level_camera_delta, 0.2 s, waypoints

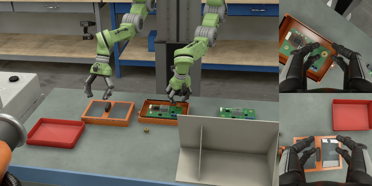R -227 781 1338, -18 89 -43, -97 -9 23, 55, tips 19 -36 146, 18 36 147, -18 36 146, -18 -36 146. L 137 845 1392, -7 95 30, 94 -4 33, 29, tips 18 23 147, 18 -23 147, -18 -22 146, -18 23 146. Base. Camera 917, -3 50 86, 100 5 0

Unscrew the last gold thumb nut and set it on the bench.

R500500500500500500501t500501500i500500500m500499500r500501500 L499500500494555520501i500500500m500500500r500499500 B500500500
